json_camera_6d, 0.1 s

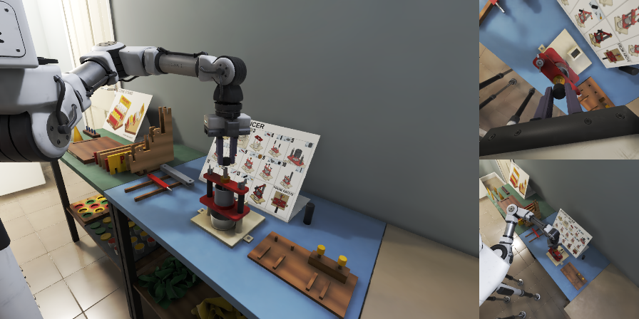R -37 0 611, -6 92 38, 93 -9 36, 23. Base. Camera 456, 6 -92 -38
{"arm": {"position": [-0.037, 0.000, 0.611], "rotation": [-0.364, -0.377, 0.852, 0.930, -0.090, 0.357], "gripper": 0.023}, "base": [0.000, 0.000, 0.000]}

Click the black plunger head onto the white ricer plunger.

{"arm": {"position": [-0.037, 0.001, 0.611], "rotation": [-0.364, -0.378, 0.851, 0.930, -0.090, 0.357], "gripper": 0.000}, "base": [0.000, 0.000, 0.000]}
